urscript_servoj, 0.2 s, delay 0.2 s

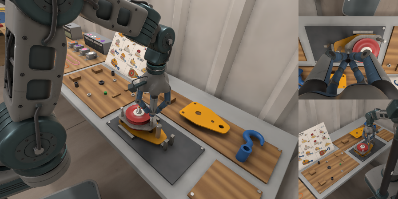R joints 56 -72 14 108 0 58 -47, 497 -37 127, -1 0 -100, 45 89 0, 13, tips 0 -17 157, 17 0 157, 0 16 158, -16 0 157. Torso joints 580. Base. Camera 252 -461 540, 38 70 -60, 90 -44 5
servoj([0.9805, -1.2632, 0.2421, 1.8872, -0.0021, 1.0173, -0.8201])
rq_move(234)
set_thumb([0.000, -0.017, 0.157])
set_index([0.017, 0.000, 0.157])
set_middle([0.000, 0.016, 0.158])
set_ring([-0.016, 0.000, 0.157])
set_torso([0.580])
set_base([0.000, 0.000, 0.0000])

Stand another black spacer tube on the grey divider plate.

servoj([0.9849, -1.2626, 0.2608, 1.9031, -0.0028, 0.9826, -0.8248])
rq_move(254)
set_thumb([0.000, -0.008, 0.153])
set_index([0.005, 0.000, 0.151])
set_middle([0.000, 0.002, 0.151])
set_ring([-0.005, 0.000, 0.151])
set_base([0.000, 0.000, -0.0003])
